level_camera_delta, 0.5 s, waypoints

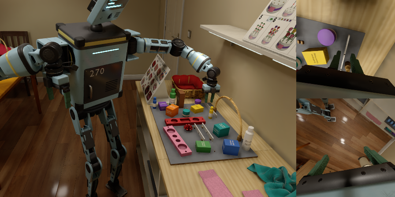R -362 436 838, 0 100 0, 80 0 -59, 110. L 449 691 1395, 0 100 0, 99 0 15, 30. Base. Camera 1576, 1 44 90, 100 -3 0

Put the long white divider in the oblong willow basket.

R500500500 L499536499500499500484 B500500500
